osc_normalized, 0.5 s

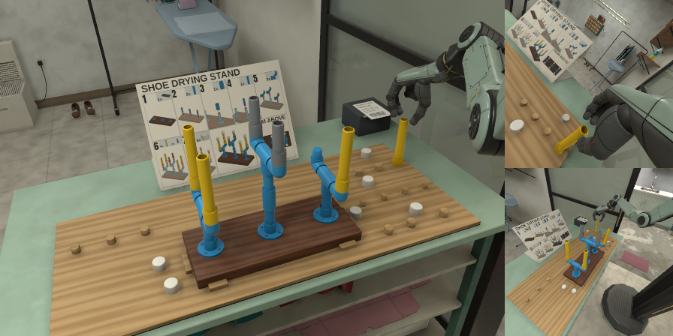R 635 -374 171, 9 1 -100, 99 11 9, 36, tips 19 28 148, 30 84 149, 8 83 149, -13 48 80. Base. Camera -80 436 695, 75 -37 -55, -47 -88 -6

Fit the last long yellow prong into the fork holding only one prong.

[0.004, 0.002, -0.118, 0.000, 0.000, 0.000, 1.00, 0.000, 0.063, 0.000, 0.000, -0.080, 0.001, 0.000, -0.067, 0.000, 0.000, 0.000, 0.000, 0.000, 0.000, 0.000]
